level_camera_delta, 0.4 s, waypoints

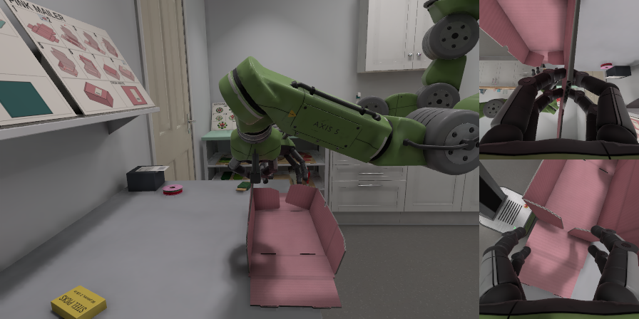R 131 264 898, 6 80 -60, -93 -17 -32, 101, tips 18 -60 147, 18 58 146, -18 59 147, -18 -59 147. L 34 160 633, 7 64 76, -99 -1 10, 0, tips 18 18 143, 18 5 141, -18 2 141, -18 15 144. Base. Camera 1215, -1 22 98, 100 4 0

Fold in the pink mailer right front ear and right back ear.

R493480489530451525472t500511500i500480500m500480500r500518500 L504508500499500498500t501486494i500520485m500521486r500473487 B500500500
